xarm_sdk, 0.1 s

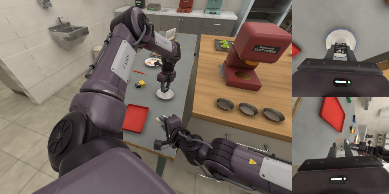R 341 308 103, 18 86 -48, 10 47 88, 24. L 543 525 52, 0 0 -100, 100 5 0, 37. Camera 101 73 557, 40 61 -68, 84 -55 0
right.set_servo_cartesian([341.3, 308.5, 103.1, 118.8, 0.0, 168.2])
right.set_gripper_position(183)
left.set_servo_cartesian([543.4, 525.4, 52.1, 179.9, 0.2, 92.9])
left.set_gripper_position(284)

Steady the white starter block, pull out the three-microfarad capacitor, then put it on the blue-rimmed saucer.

right.set_servo_cartesian([341.9, 308.6, 102.9, 118.8, 0.0, 168.2])
right.set_gripper_position(1)
left.set_servo_cartesian([543.4, 526.2, 44.7, 180.0, 0.2, 92.9])
left.set_gripper_position(164)
